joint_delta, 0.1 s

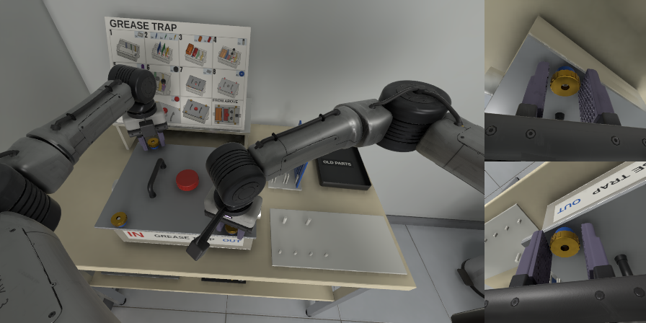R joints 87 -11 -97 96 86 -84 -42, 335 184 177, 0 0 -100, 52 86 0, 36. L joints 75 47 -75 76 80 -91 42, 614 370 177, 0 0 -100, 26 -97 0, 36. Torso joints 374. Base. Camera 129 223 615, 65 -15 -75, -17 -98 6

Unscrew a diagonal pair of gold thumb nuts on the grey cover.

R489501510500490487794500 L503500495501499501207500 B500500500
